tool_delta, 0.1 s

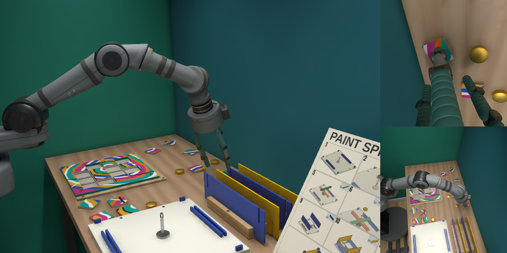R 74 466 1255, 24 93 27, -40 35 -85, 68. Base. Camera 522, -1 27 96, 100 5 0

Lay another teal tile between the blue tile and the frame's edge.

R524496510504500525500 B500500500
